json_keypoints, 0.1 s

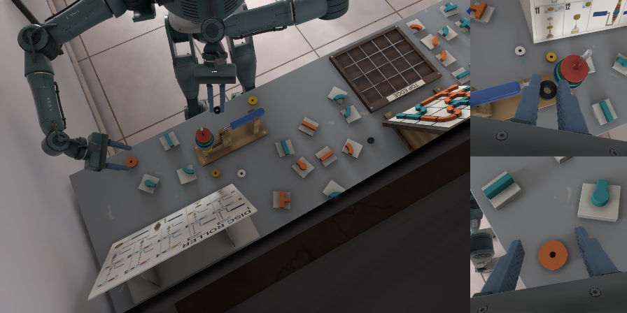R 492 -369 53, 11 69 -71, 99 -17 -1, 60. L 462 -48 205, 68 -16 -71, -22 -98 1, 19. Base. Camera 897 -70 981, -34 5 -94, 21 98 -2
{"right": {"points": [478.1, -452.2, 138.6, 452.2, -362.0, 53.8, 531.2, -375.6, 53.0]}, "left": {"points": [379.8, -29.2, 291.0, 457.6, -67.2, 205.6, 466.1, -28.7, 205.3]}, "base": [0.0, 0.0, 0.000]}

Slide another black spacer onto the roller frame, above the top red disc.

{"right": {"points": [478.1, -452.3, 138.5, 452.2, -362.0, 53.7, 531.2, -375.7, 53.0]}, "left": {"points": [393.4, -79.1, 304.0, 476.1, -101.3, 218.6, 478.4, -71.3, 218.4]}, "base": [-0.1, -0.1, 0.000]}
